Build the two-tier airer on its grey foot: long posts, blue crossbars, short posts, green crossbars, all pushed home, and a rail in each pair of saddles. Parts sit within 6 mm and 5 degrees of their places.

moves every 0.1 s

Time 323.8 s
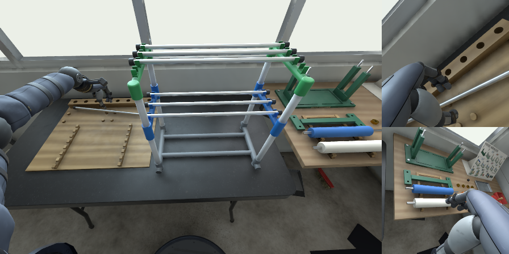C548 R618568302500600500556500583096t515488623i521606624m504606625r487607622l472604602e639552216 L397630400500600495496495400039t515482624i524430625m506425625r490460566l479461560e391566301 E506549

L500502508501503500500t500490500i500505500m500505500
L500504507502503500500t500495500m500505500
L499507505502503500500t500496500i500503500m500503500
L499509503502502499500m500502500
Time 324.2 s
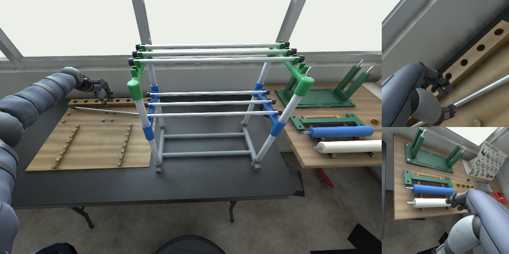C548 R618568302500600500556500583096t515488623i521606624m504606625r487607622l472604602e639552216 L397631404499600497491497400022t515472624i524436626m506434625r490460566l479461560e394568303 E506549

L500510502502502499500t501492498i499505499m500504499r500500499l500500499
L500509501502503500500t500498499i500502499m500502499r499500500l501500500
L500510500t501492498i499504499m500505499r500500499l500500499
L500510500t499502501i500497501m500499501r500500501l500500501
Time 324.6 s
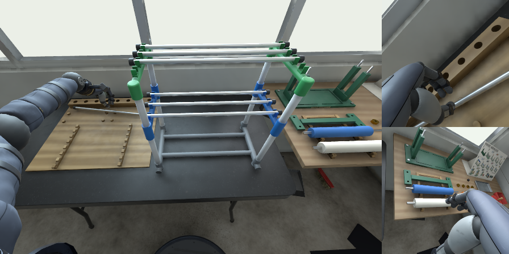C548 R618568302500600500556500583096t515488623i521606624m504606625r487607622l472604602e639552216 L396636405500600500487500401013t516467623i523439625m506438625r490460565l479461559e396571303 E506549

L500510500
L500509500
L500505500
Lt500501500
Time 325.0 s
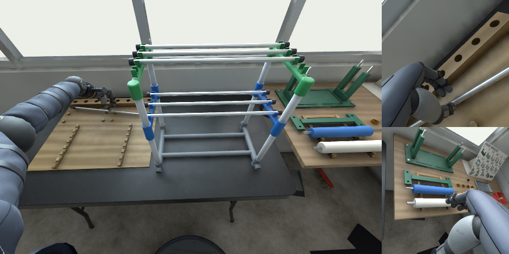C548 R618568302500600500556500583096t515488623i521606624m504606625r487607622l472604602e639552216 L397639405500600500487500401017t515469624i523436626m506437626r490460566l478461560e397573304 E506549

hold
hold
L500506499500501500500
L501511498
L501513499500501500500
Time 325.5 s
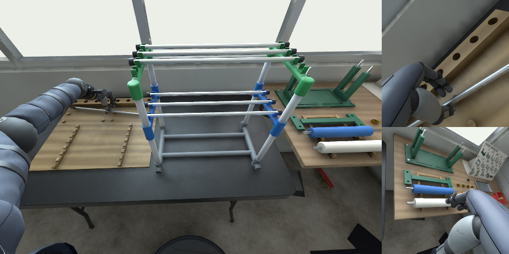C548 R618568302500600500556500583096t515488623i521606624m504606625r487607622l472604602e639552216 L397642404500600500487500401018t515470624i523436626m506437626r490460566l478461560e398574304 E506549

L500512500
L500510500
L500507500
L500504500
